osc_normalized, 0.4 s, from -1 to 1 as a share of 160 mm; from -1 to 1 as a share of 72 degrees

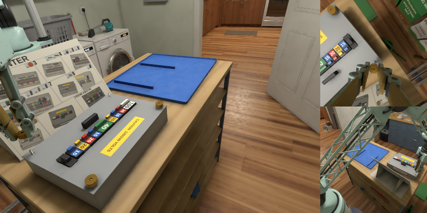R 799 -368 1039, 0 2 -100, -70 -72 -1, 24. Base. Camera 1305 -487 1312, -46 69 -55, 86 51 -9

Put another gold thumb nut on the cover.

[-0.006, -0.024, -0.080, -0.002, 0.002, 0.017, 1.00, 0.000, 0.000, 0.000]
